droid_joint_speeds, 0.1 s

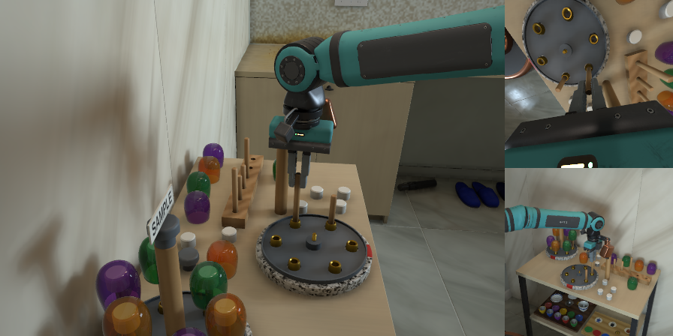R joints 34 1 103 0 75 67, 563 -335 910, 0 0 -100, 98 -19 0, 11. Camera 620 371 1316, 4 -88 -47, -100 -4 0

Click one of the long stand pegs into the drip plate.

[0.00, 0.00, 0.00, 0.00, 0.00, 0.00, 1.00]
